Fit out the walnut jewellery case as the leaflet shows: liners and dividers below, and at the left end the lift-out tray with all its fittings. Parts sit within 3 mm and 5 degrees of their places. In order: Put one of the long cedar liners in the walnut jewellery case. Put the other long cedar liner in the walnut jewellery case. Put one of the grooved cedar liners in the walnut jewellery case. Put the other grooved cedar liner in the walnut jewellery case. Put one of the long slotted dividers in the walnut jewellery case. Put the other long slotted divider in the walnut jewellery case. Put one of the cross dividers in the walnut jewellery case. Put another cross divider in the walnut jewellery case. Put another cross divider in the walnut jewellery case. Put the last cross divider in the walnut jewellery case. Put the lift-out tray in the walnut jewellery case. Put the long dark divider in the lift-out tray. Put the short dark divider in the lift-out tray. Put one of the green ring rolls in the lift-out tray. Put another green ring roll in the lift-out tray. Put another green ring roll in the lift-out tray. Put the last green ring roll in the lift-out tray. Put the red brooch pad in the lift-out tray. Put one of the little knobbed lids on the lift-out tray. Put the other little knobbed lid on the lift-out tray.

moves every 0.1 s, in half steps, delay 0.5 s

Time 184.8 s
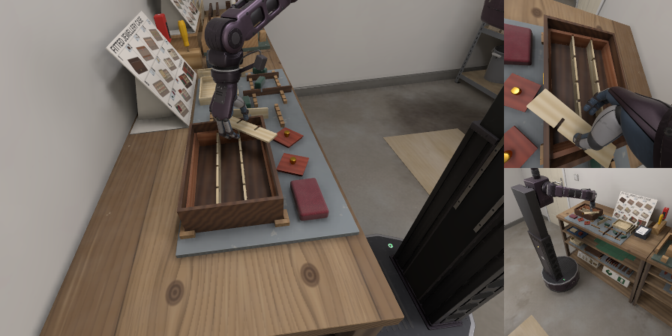C542 R486587388535586538446552434038t513516604i520566605m505568605r492534555l482533550e532516426

Rt500501500i500501500m500499500
Rt500501500i500501500
Ri500501500
hold
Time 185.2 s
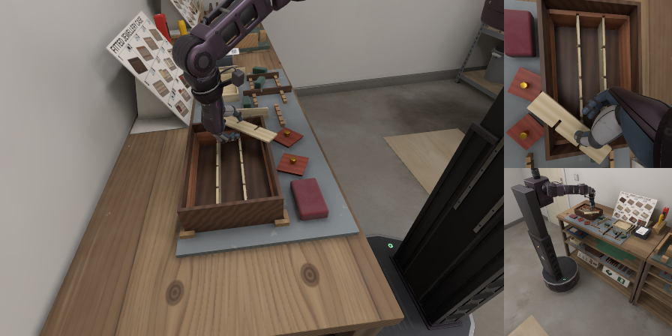C542 R485586386549565558459576450028t513519604i520559605m505560605r492534555l482533550e524513403

hold
hold
R510506505
R515514510e502494517
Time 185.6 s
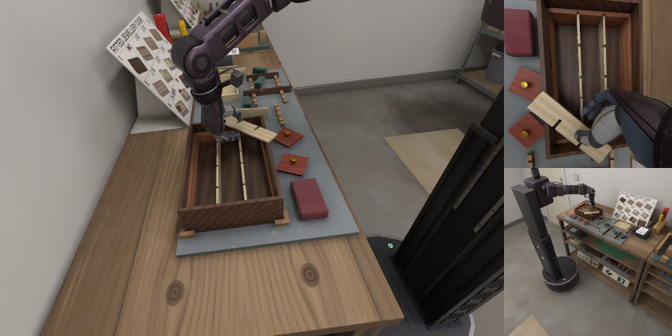C542 R485586386550564559459577451027t513520604i520560605m505559605r492534555l483533550e524513402

R519518515e503492521
R518516513
R514510509
hold
